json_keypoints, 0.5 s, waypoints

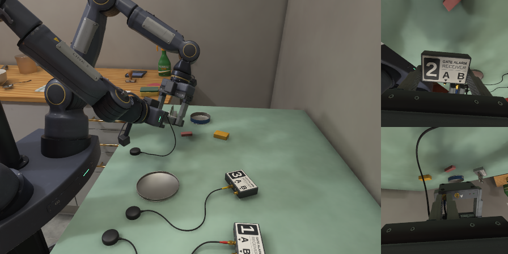R 424 173 121, 37 78 -50, -90 43 0, 8. L 411 217 106, -22 -45 -87, 90 -43 0, 84. Camera 640 -515 467, -18 87 -46, 98 21 1
{"right": {"points": [379.7, 79.0, 181.6, 436.3, 167.0, 121.3, 411.3, 178.8, 121.4]}, "left": {"points": [437.3, 271.1, 210.3, 458.7, 194.6, 106.3, 364.3, 239.1, 106.6]}}

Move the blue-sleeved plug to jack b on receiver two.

{"right": {"points": [380.6, 81.2, 179.2, 433.1, 170.4, 117.6, 416.1, 180.4, 121.0]}, "left": {"points": [437.3, 270.8, 210.5, 453.1, 197.0, 106.6, 369.9, 236.2, 106.8]}}
